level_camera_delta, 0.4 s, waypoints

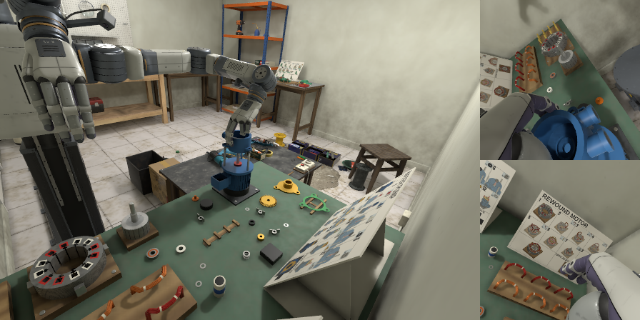R -281 151 389, 0 100 0, 59 0 -81, 96, tips 15 -12 123, 21 106 124, 4 106 125, -13 107 122, -28 104 102. L 16 309 734, 1 100 5, 64 -4 77, 76, tips 15 -4 125, 25 -94 125, 6 -95 125, -10 -42 56, -22 -42 51. Base. Camera 537, 3 48 88, 100 -6 0

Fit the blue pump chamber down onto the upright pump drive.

R499499500500498500500r500500500 L499507500500501499486t504454491i498526499m500525496r500499500l501501501 B500500500
